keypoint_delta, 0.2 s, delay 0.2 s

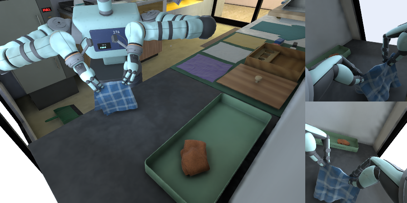R -207 386 544, 39 90 21, 35 6 -93, 1, tips 12 28 105, 19 39 104, 3 44 105. L -117 385 578, -43 90 -10, -35 -6 93, 0, tips 13 -28 106, 19 -40 105, 3 -41 106. Base. Camera 1310, -1 65 76, 100 1 0

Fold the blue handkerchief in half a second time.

R515531458508502483505500491t501508498i499496499m500499499 L516532458506501486506498486t500488497i498506498m500502499 B500500500
